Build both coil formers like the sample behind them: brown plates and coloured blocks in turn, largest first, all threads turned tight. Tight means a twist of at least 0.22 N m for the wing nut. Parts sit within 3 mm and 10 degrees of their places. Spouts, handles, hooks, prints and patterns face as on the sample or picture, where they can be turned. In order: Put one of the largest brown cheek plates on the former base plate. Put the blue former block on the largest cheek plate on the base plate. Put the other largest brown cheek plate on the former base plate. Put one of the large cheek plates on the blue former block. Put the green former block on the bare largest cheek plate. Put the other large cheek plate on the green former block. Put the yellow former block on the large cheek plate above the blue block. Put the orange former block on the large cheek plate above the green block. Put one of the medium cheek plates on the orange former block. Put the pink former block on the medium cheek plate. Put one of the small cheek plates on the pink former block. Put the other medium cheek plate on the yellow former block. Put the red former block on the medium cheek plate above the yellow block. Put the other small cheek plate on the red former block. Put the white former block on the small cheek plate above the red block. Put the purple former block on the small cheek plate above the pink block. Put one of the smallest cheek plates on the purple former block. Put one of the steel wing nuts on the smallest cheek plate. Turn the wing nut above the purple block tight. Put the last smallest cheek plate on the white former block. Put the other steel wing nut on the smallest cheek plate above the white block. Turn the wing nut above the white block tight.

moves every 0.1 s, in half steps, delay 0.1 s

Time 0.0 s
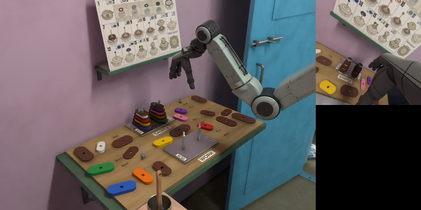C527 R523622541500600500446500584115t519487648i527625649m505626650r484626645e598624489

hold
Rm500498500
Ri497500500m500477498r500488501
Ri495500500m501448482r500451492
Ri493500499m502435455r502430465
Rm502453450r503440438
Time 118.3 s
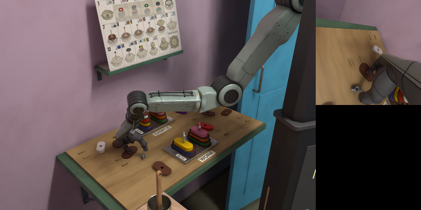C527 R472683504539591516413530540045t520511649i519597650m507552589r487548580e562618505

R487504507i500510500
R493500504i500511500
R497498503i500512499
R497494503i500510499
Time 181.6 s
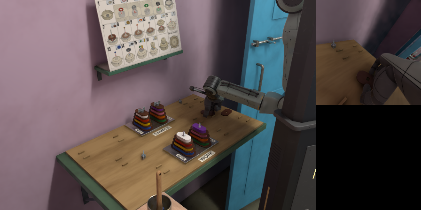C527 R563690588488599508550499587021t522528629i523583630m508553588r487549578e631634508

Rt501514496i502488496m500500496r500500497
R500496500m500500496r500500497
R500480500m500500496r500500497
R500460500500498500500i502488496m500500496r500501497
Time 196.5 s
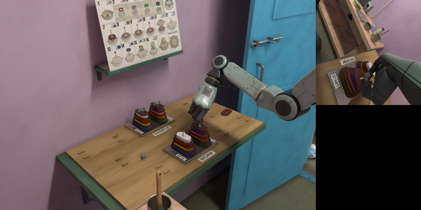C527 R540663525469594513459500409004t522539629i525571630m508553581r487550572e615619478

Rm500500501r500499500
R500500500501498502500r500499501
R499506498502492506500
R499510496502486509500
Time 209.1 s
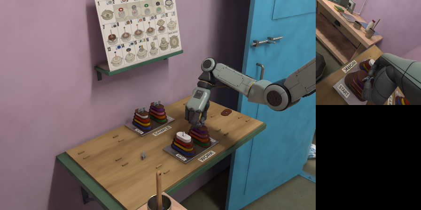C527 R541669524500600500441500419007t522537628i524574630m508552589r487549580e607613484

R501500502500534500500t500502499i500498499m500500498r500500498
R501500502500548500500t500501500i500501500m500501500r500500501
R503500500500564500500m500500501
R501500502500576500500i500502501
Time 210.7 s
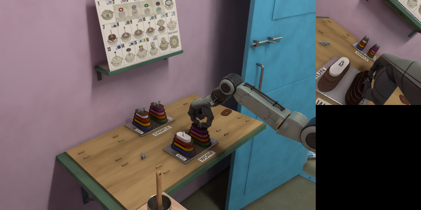C527 R543668525499600500440500580006t521538629i524575631m508552590r487549580e628632449

R499502498499564498500
R497502500500568497500t504504498
R497502500500568497500t503502499
R496502498499568498500t502504498i500497499m500500498r500500498
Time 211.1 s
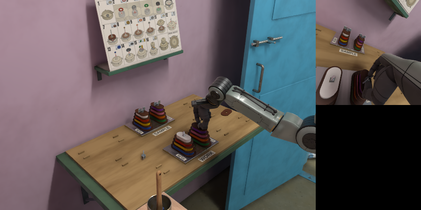C527 R543669525499600500478500598007t521538629i524575630m508552590r487549580e622631449

R497500500499560498500t502506498i501495498m500499496r500500496
R497500500499550498500
R497500500499536498500m500500496r500500496
R497500500499524498500m500500496r500500497
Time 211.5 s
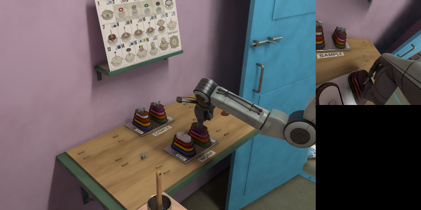C527 R543669524499600501529500596006t519537629i524574630m508551587r487549576e613628452

R497500500498512497500m500500496r500500497
Rm500500496r500501497
R498500501499502498500t504505498m500500496r500501497
Ri500497499m500500496r500501497
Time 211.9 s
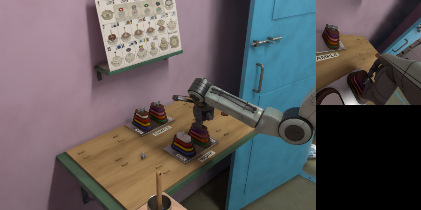C527 R543669524499600500539500592006t519538629i524573630m508552582r487549573e609626453

Rm500501497r500501497
R498500501499490498500t504504498i500498499m500501500r500500499
R498498501499476498500t504500499i500501500m500500505r500499504
R498496501500468500500t503497500i499505501m500500510r500499507
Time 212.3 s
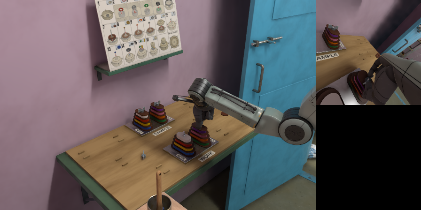C527 R543669524500600500537500593006t519538629i524573630m508552578r487550569e610627453

R498492501500466500500t502496500i499507501m500499509r500499507
R498486501499470498500t501496501m500501507r500499507
R500480500499478498500t501498500
R500476500500486500500
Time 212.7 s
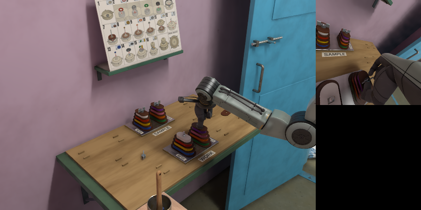C527 R543667524500600500514500599012t522534629i523579631m508552588r487548577e615629451

R500478500500492500500
R502486499498496501500
hold
R500500500
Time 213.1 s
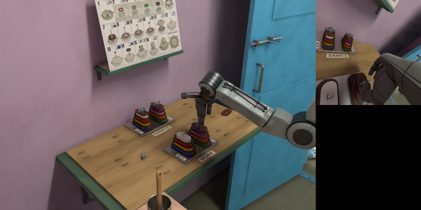C527 R543662524500600500506500600014t523533629i523580631m508553590r487548580e616629451

hold
hold
R502496503500498500500
R506490508500496500500
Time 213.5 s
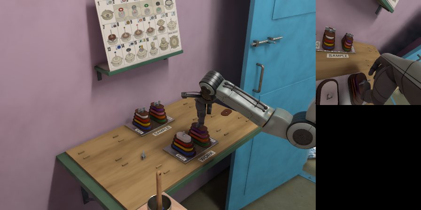C527 R543662524499600500506500600014t523533629i523580631m508553590r487548580e616629451

R517492525500490500500
R530502545500482503500
R542514564499474506500
R553522578501468507500
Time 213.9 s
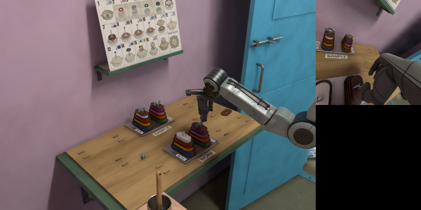C527 R546661530499600499498501600014t523533629i523580631m508553590r487548580e619630453

R559526586501464507500t499496500i499504500
R559528589499462506500t499493500i499507500
R557528590499464506500t499491501i499508499
R557528590501464507500t500495500i499505500
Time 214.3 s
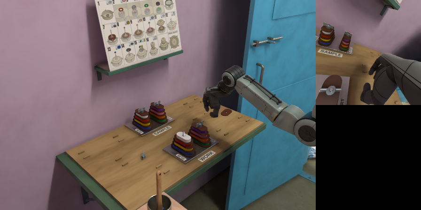C527 R558667548495600497471501596019t522529629i523583631m508553590r487548580e627630457

R559530589501464507500
R560530590499464506500i500501500
R556528585499466506500
R550526578498468504500
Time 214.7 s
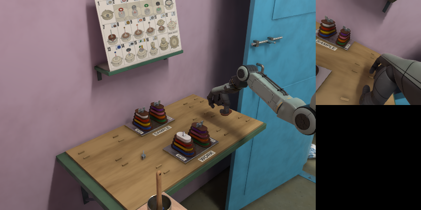C527 R569673565492600494449501586027t522524629i522588631m508553590r487548580e630627470

R544526570498470504500
R538524562498476504500
R535522554498480504500
R529522543498482501500
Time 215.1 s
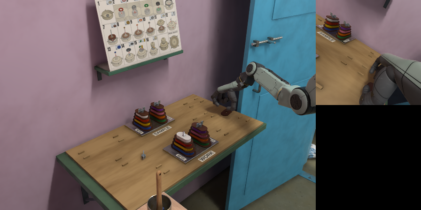C527 R580679583490599490428500570027t522524629i522588630m508553590r487548580e632618488

R522522531500486500500
R513516520500492500500
R506508508
hold
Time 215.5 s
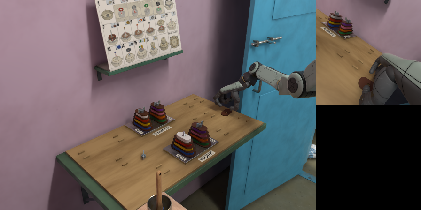C527 R586684590491599487421501562027t522524629i522588630m508553590r487548580e633609500

hold
hold
R500512500
R500524500
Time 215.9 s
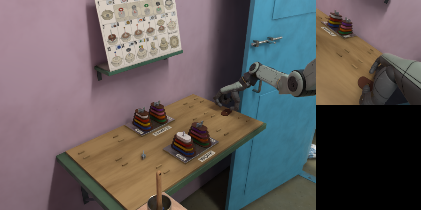C527 R586684590491599487421500562027t522524629i522588630m508553590r487548580e634609501

R500532500
R500530500
R500522500
R500514500t500502500i500498500
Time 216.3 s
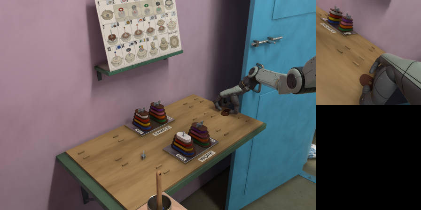C527 R586690590491599487421501562027t522524629i522588630m508553590r487548580e633607503

Rt500505500i500495500
hold
R500502500t500504500i500495500
R500498500t500503500i500495500
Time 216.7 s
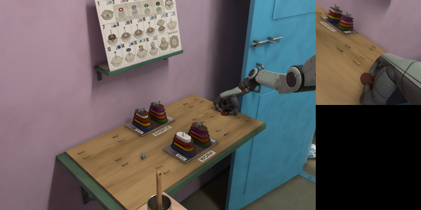C527 R586692590491599488421500562022t522527629i522585630m508553590r487548580e633606504

Rt500500499i500498500m500500499r500500499
Rt501505498i501494498m500500497r500501497
Rt501511496i502490495m500499496r500500496
Rt501512496i502488495m500500496r500500496
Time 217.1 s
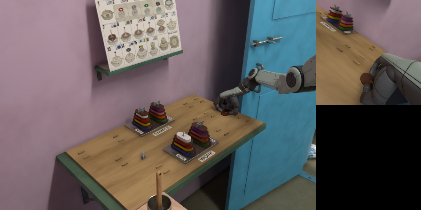C527 R586692591491599487421500562021t522527629i523583630m508553589r487548579e633606504

R499496498t501514496i502486495m500500496r500500497
R498482497t501510497i502490497m500500496r500500497
R495464494501496502500t500507498i501494498m500500496r500500497
R483446475501488502500i501494498m500500496r500501497
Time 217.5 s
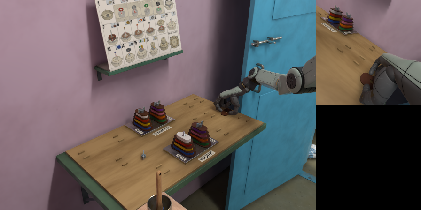C527 R586691590491599487421501562021t522528629i523583630m508553584r487549575e633607502

R467436455500478500500i500493497m500500496r500501497
R454442437499470498500t500509497i501492497m500500496r500501497
R445452426499464498500t501510496i502490496m500500497r500501497
R441460421497462500500t501512496i502489496m500501497
